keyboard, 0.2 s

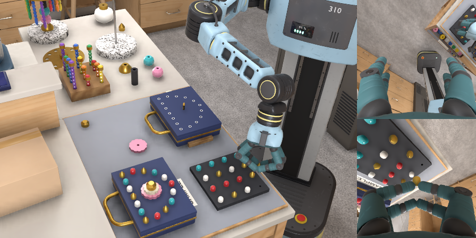R 225 833 805, -11 94 -33, 94 0 -33, 4, tips 19 -10 108, 19 10 108, -19 7 108, -19 -7 108. L 494 577 800, 0 100 0, -91 0 43, 112, tips 19 66 131, 19 -66 131, -19 -66 131, -19 66 131. Base. Camera 920, 2 64 77, 100 -3 0

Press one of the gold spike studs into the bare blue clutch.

R> a34 r7 w29 x4 thumb 0 1 0 index 0 -1 -1 middle 0 -1 0 ring 0 1 -1
